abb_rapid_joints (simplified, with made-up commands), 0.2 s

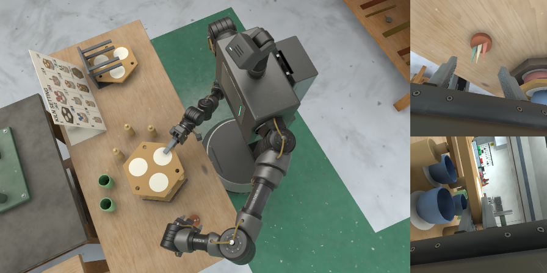R joints -6 -3 -42 124 11 -32 78, 458 59 191, 84 54 -2, 2 0 100, 12. L joints 97 48 -120 88 -71 30 -12, 465 373 94, -33 -27 -91, 64 -77 0, 76. Torso joints 750. Base. Camera 420 487 1495, -11 -31 -94, -93 37 -2
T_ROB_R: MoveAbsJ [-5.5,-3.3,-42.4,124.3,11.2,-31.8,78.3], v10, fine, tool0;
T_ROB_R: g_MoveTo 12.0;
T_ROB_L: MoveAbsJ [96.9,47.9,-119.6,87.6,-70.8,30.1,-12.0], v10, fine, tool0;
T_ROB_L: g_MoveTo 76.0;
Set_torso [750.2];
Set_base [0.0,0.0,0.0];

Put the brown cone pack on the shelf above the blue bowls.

T_ROB_R: MoveAbsJ [-5.8,-2.8,-42.6,123.3,10.8,-28.5,78.9], v20, fine, tool0;
T_ROB_R: g_MoveTo 0.2;
T_ROB_L: MoveAbsJ [96.9,48.1,-119.6,87.9,-70.8,29.9,-11.9], v10, fine, tool0;
